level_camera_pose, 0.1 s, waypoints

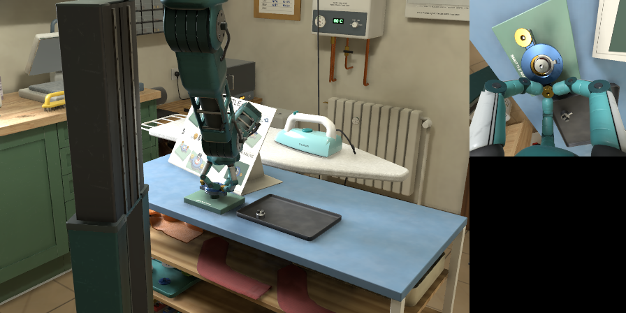R -30 634 1533, 0 100 0, 100 0 4, 18, tips 0 -18 135, 15 9 135, -15 8 136. Base. Camera 691, 0 32 95, 100 -1 0
R492658633500600500600500504018t500500500i500500500m500500500 B500500500

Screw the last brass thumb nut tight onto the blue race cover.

R492658633500600500595500532018i499499500 B501500500
